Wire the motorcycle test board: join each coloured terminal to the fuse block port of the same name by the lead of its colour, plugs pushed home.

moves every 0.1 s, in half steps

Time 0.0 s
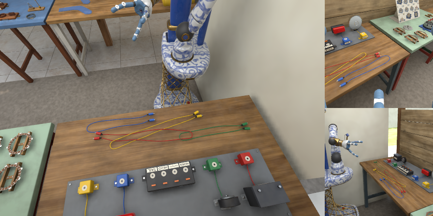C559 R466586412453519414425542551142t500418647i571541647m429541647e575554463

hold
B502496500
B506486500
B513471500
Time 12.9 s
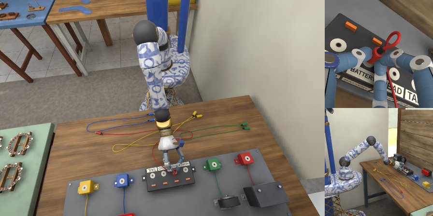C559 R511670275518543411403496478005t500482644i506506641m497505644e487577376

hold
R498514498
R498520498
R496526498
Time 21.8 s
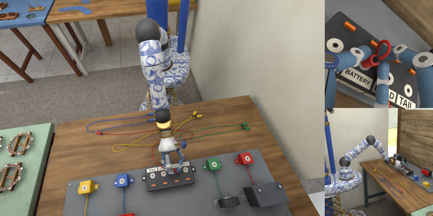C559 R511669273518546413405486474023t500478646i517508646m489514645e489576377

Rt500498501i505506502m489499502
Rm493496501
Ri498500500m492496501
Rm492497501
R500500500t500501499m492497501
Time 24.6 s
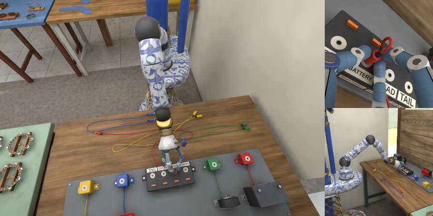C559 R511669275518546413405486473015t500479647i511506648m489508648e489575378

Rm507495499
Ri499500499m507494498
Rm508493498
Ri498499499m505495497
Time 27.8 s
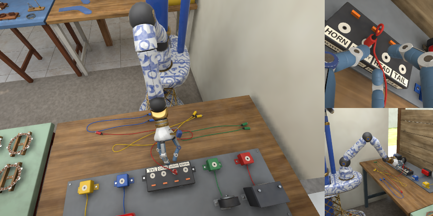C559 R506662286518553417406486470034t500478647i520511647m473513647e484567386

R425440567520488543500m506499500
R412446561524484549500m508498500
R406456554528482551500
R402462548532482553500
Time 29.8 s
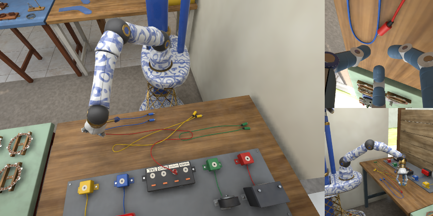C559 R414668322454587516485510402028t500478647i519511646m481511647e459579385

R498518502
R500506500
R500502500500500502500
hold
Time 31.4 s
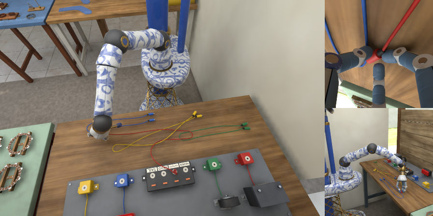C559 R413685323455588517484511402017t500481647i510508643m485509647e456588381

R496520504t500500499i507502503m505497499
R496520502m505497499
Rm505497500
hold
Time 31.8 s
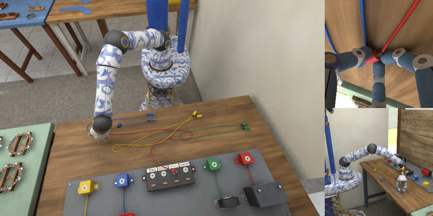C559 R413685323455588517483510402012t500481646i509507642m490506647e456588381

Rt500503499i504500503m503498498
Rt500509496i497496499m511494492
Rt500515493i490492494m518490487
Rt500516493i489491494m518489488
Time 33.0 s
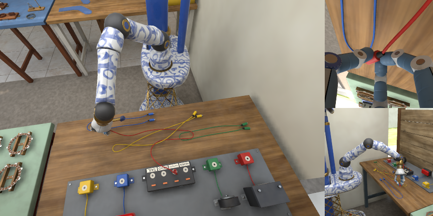C559 R423670324457590510484503401006t500483645i506507642m496506644e459576388

R618444513480502489500t500528483i475483478m528480472
R622456513478502489500t500530480i473481474m531479467
R626464513478502487500e544442548
R626470513479502485500t500530480e540450548
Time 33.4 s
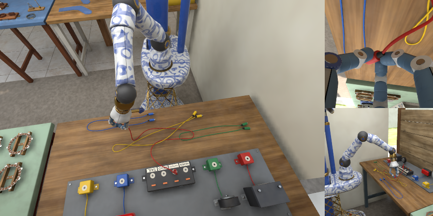C559 R449661326465593495483489402006t500484645i506507642m496506644e469562398

R626474511477502483500e542456546
R628478511477504483500e544462544
R628480511477504481500
R628482509477504479500
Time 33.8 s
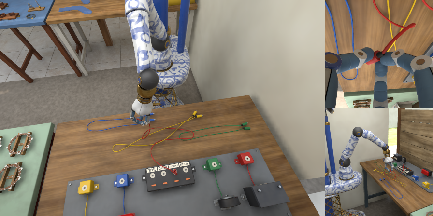C559 R475656328475595479479474406006t500484645i506507642m496506644e479554408

R628484507477504477500
R628486507477506475500
R626488505479506475500
R626488505479506473500
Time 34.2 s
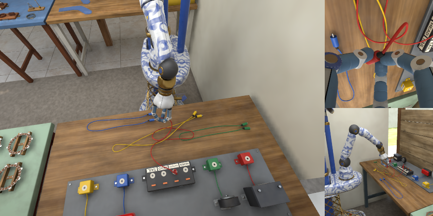C559 R498653328487593466471464411006t500484645i506507642m496506644e488549414

R628490503479506473500
R626492501479506471500
R626494499481506471500
R626494497481508469500e528502493
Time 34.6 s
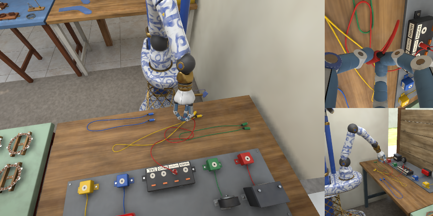C559 R529651328505587451458458420006t500484645i506507642m496506644e495548417

R628494495481508469500
R626496493483506467500
R626498491485506467500
R627500487485508467500e559514478
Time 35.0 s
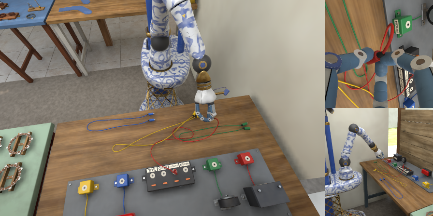C559 R555651326520578441444460427006t500484645i506507642m496506644e504549414

R627500483485508469500
R615500481487506471500
R597502480491504476500e505532434
R583502479493502480500e462548400
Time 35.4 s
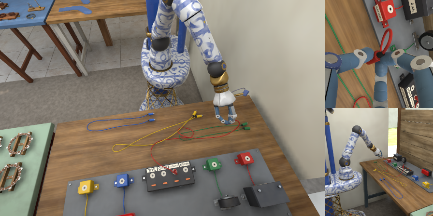C559 R578652322531569435435465432006t500484645i506507642m496506644e512554405

R581500469493504478500e445572376
R596500456491504474500e455602362
R601504438489506470500e479624367
R590512414491506470500e498630390
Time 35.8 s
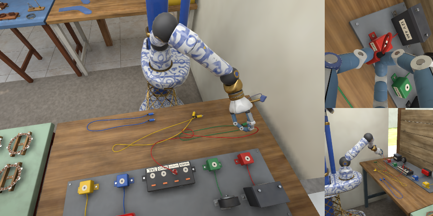C559 R599653313540559430427474436006t500484645i506507642m496506644e505573379

R562520398491504472500e503624414
R522528389493504476500e481622429
R488526393493504480500e460616442
R471520417495504484500e454594460
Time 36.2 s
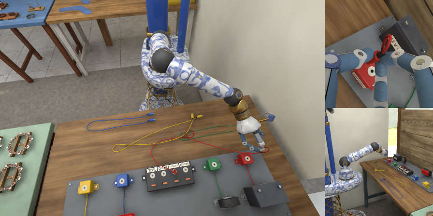C559 R603658292546550427423483439006t500484645i506507642m496506644e503597364

R472512445494502490500e461566476
R479506469496500494500e471542487
R489504484t500526484i476483479m527480473e482530491
R494500492t500521488i481486485m522483480
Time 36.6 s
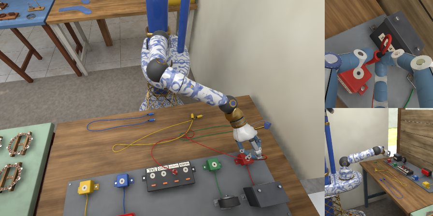C559 R600660286548548427422485439006t500484645i506507642m496506644e497607361

hold
hold
hold
R488516506498500504500e488518496
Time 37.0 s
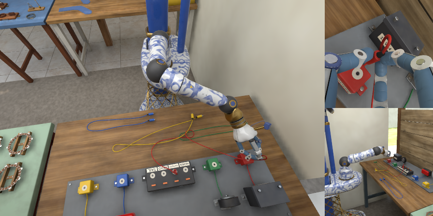C559 R600660286548547426422485439006t500483645i507507642m496506644e496607361

R480530511496500506500e474536493
R482536509496500506500e478548491
R492534504496500504500e488552492
R500530502e492548494
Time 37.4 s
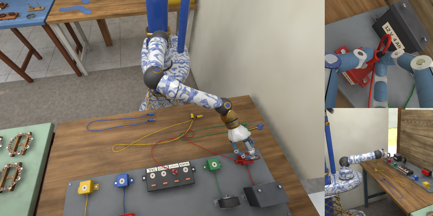C559 R597667288547547425423480440006t500483645i507507642m496506644e493616359

R498522500e494538496
R498516500e494530498
R498514500500502500500t500523487i479485483m523483478e498528498
R500514498t500526484i476483479m526481474
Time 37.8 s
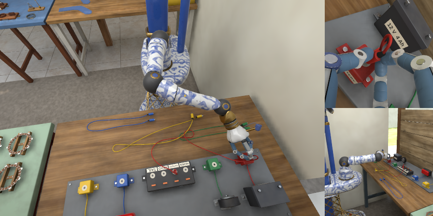C559 R597669289547546425422481440006t500483645i507507642m496506644e491623358

Rt500529482i473482475m529480470
Rt500530480i472481472m530479467
Ri472481473
hold
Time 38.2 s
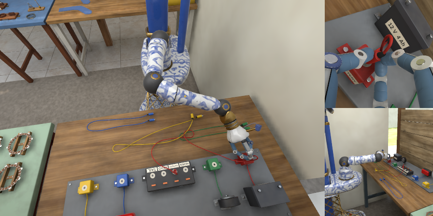C559 R598670288547546425422481440006t500484645i506507642m496506644e492624358

R498516498
R498524498
R498532496
R500538496e502532498
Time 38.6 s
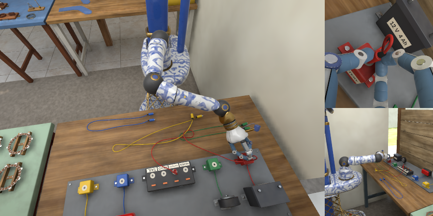C559 R598671289547546425422481440006t500484644i507508642m496506644e492625358

R498534494e502528500
Re502520500
hold
hold
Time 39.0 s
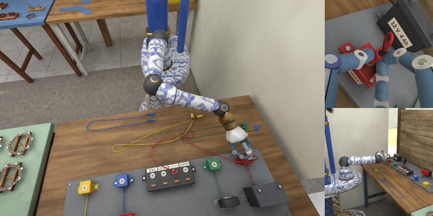C559 R598672289547545424422481440007t500485644i509508642m499507643e491628358

R496512494t500525485i474482478m525481474
R496500494t500511495i488491493m511491491
R498498494t500499500i499500500m500501500
R496498496i501501500m500501499
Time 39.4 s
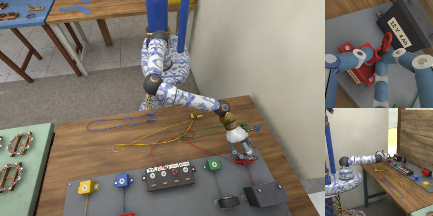C559 R598671289547547425422481440009t500482645i509508643m496507644e491627358

R494498502t500500499i501502500m500502499
R490492510t500500499i502502500m499502499
R479476529504500502500t500500499i501501500
R466458549508502506500
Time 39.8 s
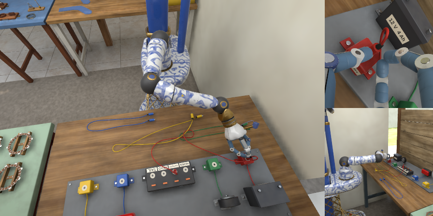C559 R595669291546548425422481440013t500481644i511510643m495509643e488624359

R454446558518506513500t500498501i504501502m491502502
R444444558527510519500t500498502i506501503m488502503
R440448556535512523500i506501503m489502503
R438452554537516525500i504501502m493501502
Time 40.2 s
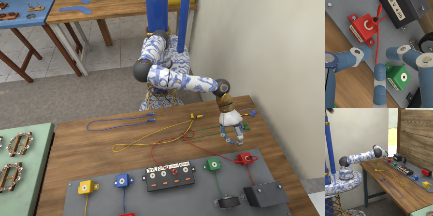C559 R582657304533567433420482443023t500479646i517511646m484511646e482608362

R438458550537518523500t500499501i503500501m496501501
R436464546539520524500e501450518
R436468541539522522500e505464514
R436470538539526522500m499500500e512470510
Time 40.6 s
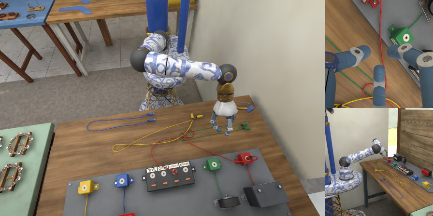C559 R568650313512586450415483451027t500478647i519511646m482511647e481597366

R437472535539528520500
R437474536541532518500
R433476533541536516500
R433480533539538516500
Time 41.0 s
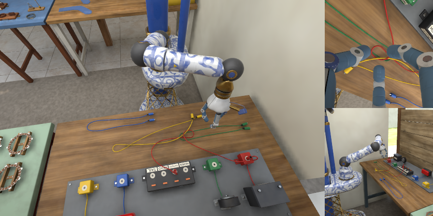C559 R555646320495596472408484465027t500478647i519510646m481511647e483592368

R431482533539540514500e504474512
R431484531538542510500e501460522
R441486524532538505500e499458524
R457490516522530503500e499470520
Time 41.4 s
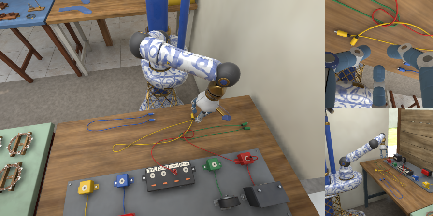C559 R540643327484599502402484490027t500478647i519511646m481511647e482585372

R478494509512516502500e502484510
hold
hold
hold
hold
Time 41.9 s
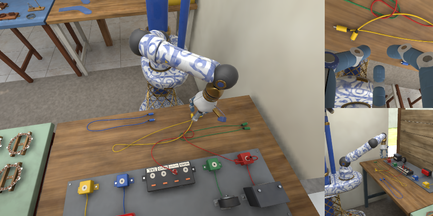C559 R538642328483598506402484494027t500478647i519511646m481511647e482583373

hold
R500502500
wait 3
R498500502
R494510506504502500500e496496504
